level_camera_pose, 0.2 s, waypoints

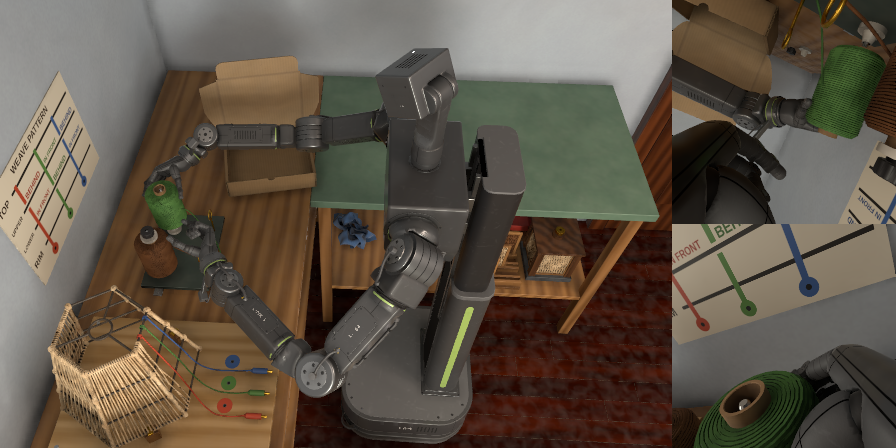R -473 1204 1027, -9 43 -90, -99 2 11, 81, tips 12 -11 103, 17 87 105, 3 83 106, -11 81 103, -23 81 89. L -384 1132 850, -88 -31 36, -29 -26 -92, 38, tips 12 -5 105, 12 -74 106, 5 -36 63, -8 -34 55, -18 -33 50. Base. Camera 1358, 0 79 61, 100 0 0
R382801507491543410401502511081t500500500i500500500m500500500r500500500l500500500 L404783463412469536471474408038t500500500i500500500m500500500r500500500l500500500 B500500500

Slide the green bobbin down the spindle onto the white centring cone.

R382807507491543410401503511069t501517503i500490503m501490500r500496501 Lm500500499r500500499l501500500
